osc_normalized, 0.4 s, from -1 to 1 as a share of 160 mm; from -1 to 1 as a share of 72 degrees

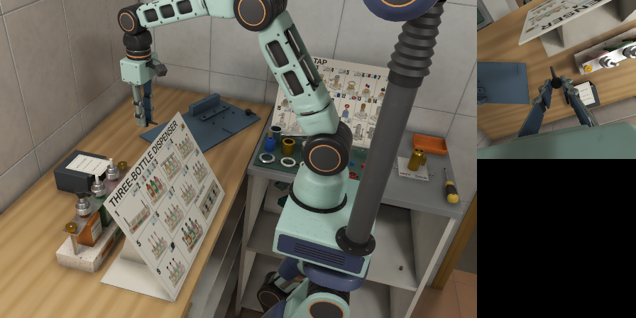R 556 -60 1089, -2 0 -100, 7 100 -1, 24. Base. Camera -11 902 1722, 23 -79 -57, -95 -32 7

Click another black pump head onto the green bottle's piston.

[0.100, 0.671, 0.097, -0.001, 0.006, 0.048, 0.79, 0.000, 0.000, 0.000]
